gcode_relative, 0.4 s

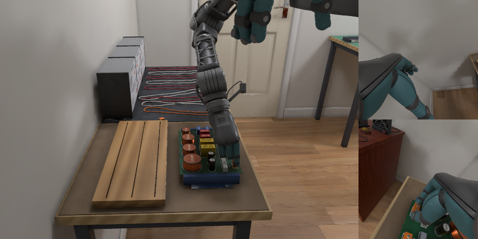R 280 -40 50, -21 11 -97, 44 90 1, 7, tips 16 31 124, 16 62 125, 7 45 63, -11 43 56. L 449 242 459, 0 0 -100, -100 0 0, 96, tips 15 12 123, 21 -106 124, 4 -106 125, -13 -107 122. Base. Camera 702 497 514, -38 -81 -45, -90 43 -1

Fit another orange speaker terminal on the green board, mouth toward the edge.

T1 G91 G1 X0.1 Y-0.2 Z-4.8 A0.0 B0.0 C0.0 S0.0
T1 M100 (thumb) -0.6 -6.5 1.6
T1 M100 (index) -1.3 6.6 2.1
